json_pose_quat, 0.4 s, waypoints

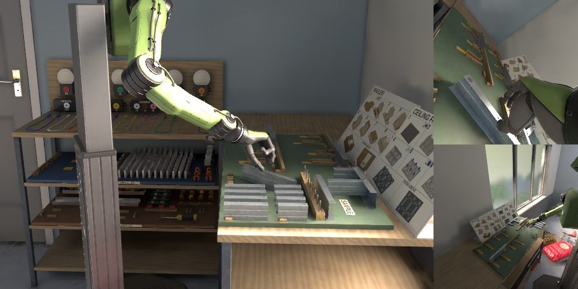R 367 -390 96, 42 -20 -89, 83 47 29, 34, tips 14 23 124, 23 72 125, 7 71 125, -10 40 66. Base. Camera -330 -1674 579, 37 89 -28, 92 -38 0
{"arm": {"position": [0.367, -0.390, 0.096], "rotation": [0.236, 0.516, 0.823, 0.029], "gripper": 0.034, "thumb": [0.014, 0.023, 0.124], "index": [0.023, 0.072, 0.125], "middle": [0.007, 0.071, 0.125], "ring": [-0.010, 0.040, 0.066]}, "base": [0.000, 0.000, 0.000]}

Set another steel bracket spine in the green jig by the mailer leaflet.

{"arm": {"position": [0.368, -0.389, 0.059], "rotation": [0.285, 0.513, 0.809, 0.019], "thumb": [0.015, 0.022, 0.124], "ring": [-0.010, 0.040, 0.065]}}
